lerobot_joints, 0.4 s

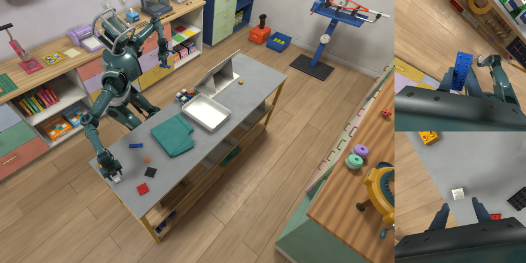R joints 118 111 -108 59 -102 91 -3, 145 -771 877, 1 -1 -100, 74 67 0, 54. L joints 111 64 -100 139 103 -89 60, 296 216 973, 0 0 -100, -24 -97 0, 31. Torso joints 356. Base. Camera 677 -1327 2114, -4 60 -80, 100 8 1
{"right_j1.pos": 117.5, "right_j2.pos": 111.3, "right_j3.pos": -108.3, "right_j4.pos": 59.2, "right_j5.pos": -102.2, "right_j6.pos": 90.7, "right_j7.pos": -2.7, "right_grip.pos": 49, "left_j1.pos": 110.9, "left_j2.pos": 64.1, "left_j3.pos": -100.1, "left_j4.pos": 138.9, "left_j5.pos": 102.7, "left_j6.pos": -88.9, "left_j7.pos": 60.2, "left_grip.pos": 28, "t1.pos": 355.6, "forward.pos": 0.0, "left.pos": 0.0, "turn_left.pos": 0.0}

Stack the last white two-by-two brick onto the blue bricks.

{"right_j1.pos": 117.9, "right_j2.pos": 111.6, "right_j3.pos": -112.2, "right_j4.pos": 58.1, "right_j5.pos": -100.5, "right_j6.pos": 87.3, "right_j7.pos": -2.9, "right_grip.pos": 49, "left_j1.pos": 110.9, "left_j2.pos": 64.1, "left_j3.pos": -100.1, "left_j4.pos": 138.9, "left_j5.pos": 102.7, "left_j6.pos": -88.9, "left_j7.pos": 60.2, "left_grip.pos": 20, "t1.pos": 355.7, "forward.pos": 0.0, "left.pos": -0.1, "turn_left.pos": 0.0}
